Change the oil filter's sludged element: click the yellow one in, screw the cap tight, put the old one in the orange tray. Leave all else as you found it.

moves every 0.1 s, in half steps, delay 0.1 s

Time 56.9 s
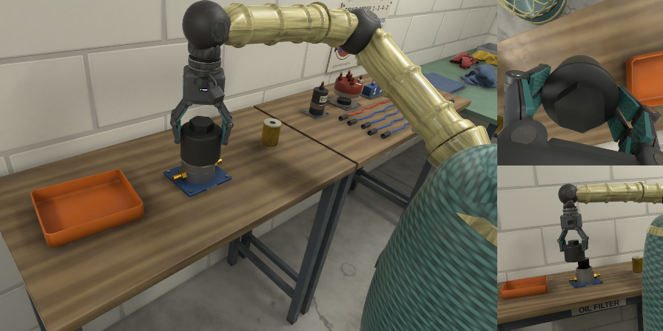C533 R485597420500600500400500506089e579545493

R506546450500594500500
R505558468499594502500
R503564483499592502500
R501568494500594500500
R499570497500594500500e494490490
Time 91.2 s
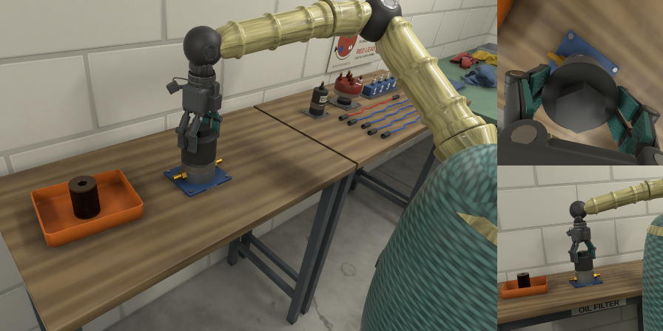C533 R481613450500600500558500581089e591538497

R500502500500608500500
R500502500501606498500
R500502500501606498500
R500502500501608498500e499458462
R500502500501606498500
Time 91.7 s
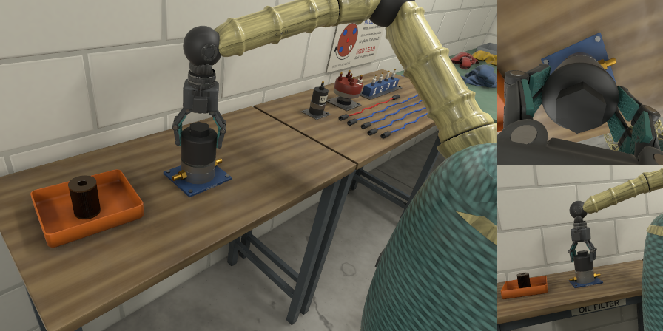C533 R481613450500600500599500484089e592524486

R500502500501606498500
R500502500501606498500
R500500500501588498500
R501502498499564497500
R501502498499544497500e490456438
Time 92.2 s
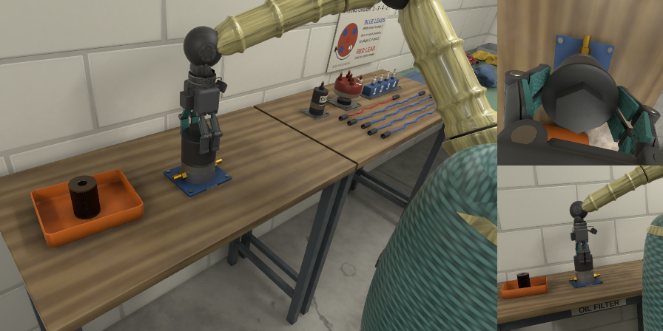C533 R481614450499600500548500412089e591512474

R500500500499524497500
hold
R500500500
hold
R500498500500500500500
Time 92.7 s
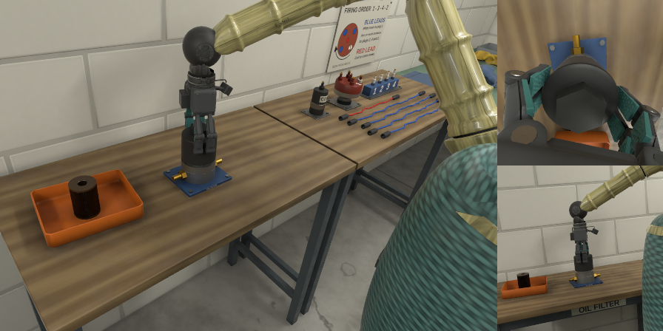C533 R481614450500600500533500406089e590508467

hold
hold
hold
R500500500500500500512
hold
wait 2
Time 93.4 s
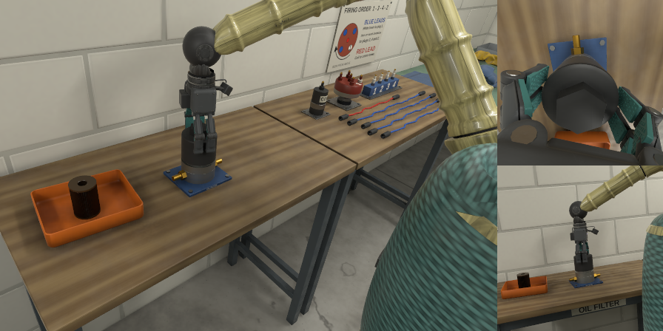C533 R481614450500600500533500406101e590508467

R501500498500494500500
R501500498500474500500
R500500500500448500500
R500502500500422500500
R498500499500402500500
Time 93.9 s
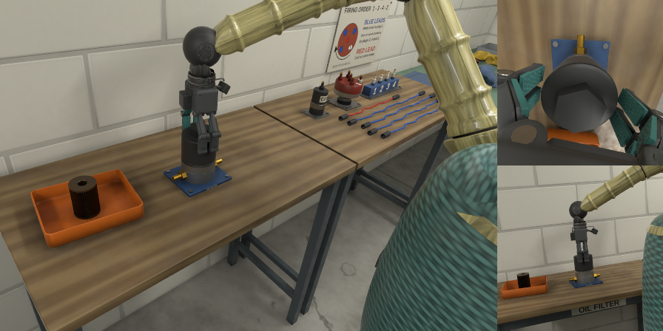C533 R481614450500600500551500414101e591510471

R498500499500394500500
R500500500500394500500
R501500498498392499500
R500500500498392499500
R500500500499392502500
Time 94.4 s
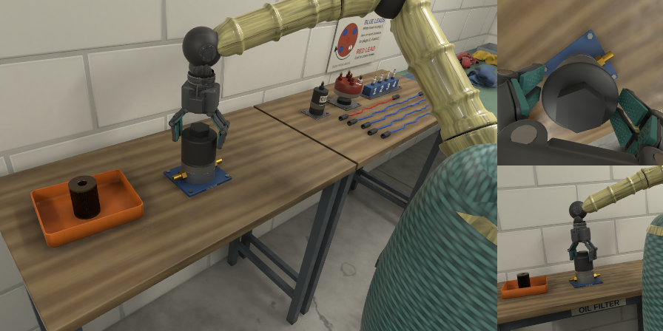C533 R481614450500600500600500494101e591523485

R500500500499392502500
R501500498500392500500
R498500499500394500500
R498500499500394500500
R500500500500392500500
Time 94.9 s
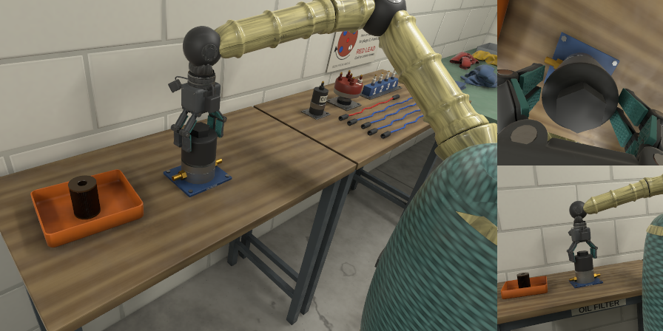C533 R481614450500600500549500587101e591538497

R501500498500392500500
R501502498500394500500
R500500500500394500500
R500500500500394500500
R498500499500394500500
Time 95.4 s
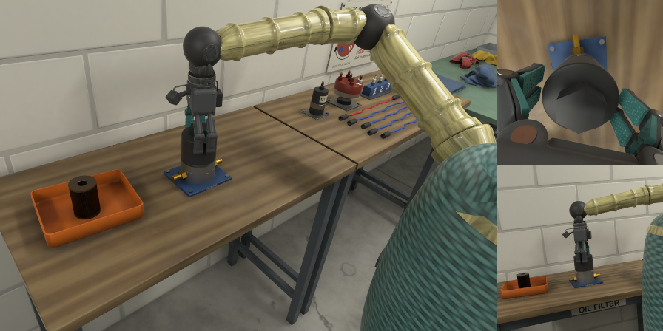C533 R481614450500600500461500592101e590546501

R500500500500396500500e493542517
R500500500500398500500
R500500500500398500500
R499500497500412500500
R499500497500432500500
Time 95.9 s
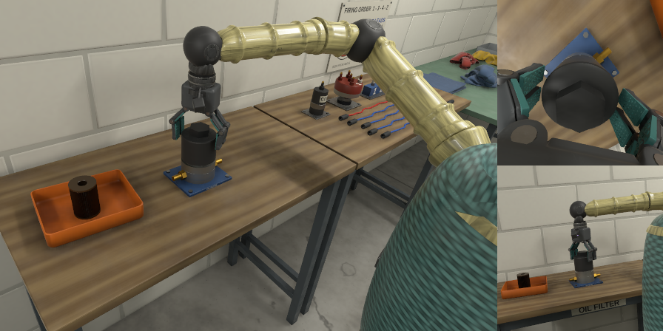C533 R481614450500600500402500518101e588556505

R500500500500460500500
R500500500500484500500
hold
hold
R501500498501502498475
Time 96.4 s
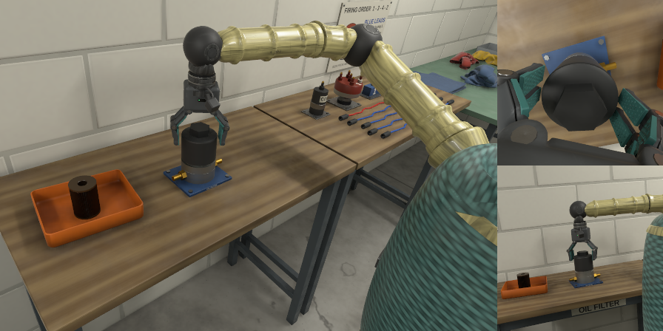C533 R481614450500600500401500484101e588559506

hold
R500500500500500500500
R500500500
R500500500500510500500
R500500500500532500500
